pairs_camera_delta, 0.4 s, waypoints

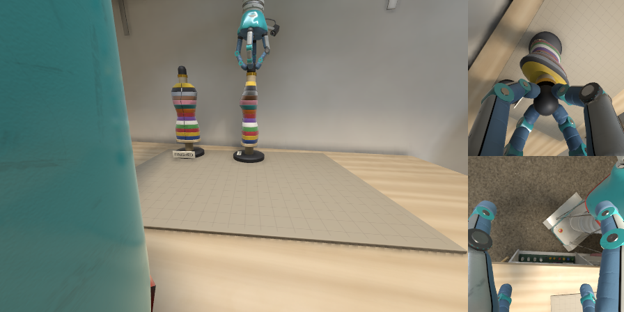R 318 -125 -192, -12 99 -2, -63 -6 77, 126, tips 0 -73 123, 72 0 123, 0 72 123, -72 0 123. L 53 -274 477, 0 95 31, 97 7 -24, 22, tips 0 18 122, 18 0 122, 0 -18 123, -18 0 123. Base. Head 56 18. Camera 190, 0 -95 -31

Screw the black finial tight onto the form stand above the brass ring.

R: position x=+0 y=+0 z=+0 ring ring_x=+0 ring_y=+0 ring_z=+0 | L: position x=+0 y=+0 z=+0 rotation rx=+0.2 ry=+47.9 rz=+15.5 grip=-15 thumb thumb_x=+0 thumb_y=-6 thumb_z=-3 index index_x=-8 index_y=+0 index_z=-4 middle middle_x=+0 middle_y=+11 middle_z=-5 ring ring_x=+10 ring_y=+0 ring_z=-5 | base forward=+0 left=+0 turn_left=+0.0 | head pan=-0.2 tilt=+0.1
